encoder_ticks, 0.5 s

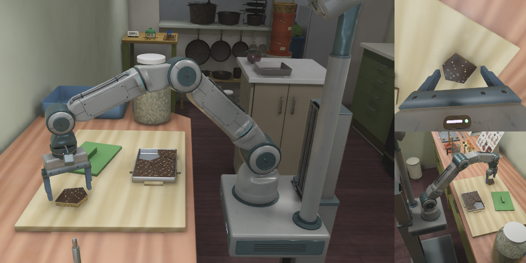R joints -7 39 16 73 -11 69 -98, 642 167 58, 0 0 -100, 86 51 0, 98. Torso joints 557. Base. Camera 320 1038 649, -4 -91 -41, -100 3 3
1971,2496,2226,2882,1925,2830,937,98,557,0,0,2048

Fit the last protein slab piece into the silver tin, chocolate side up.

1973,2502,2226,2887,1928,2822,941,95,557,0,0,2048
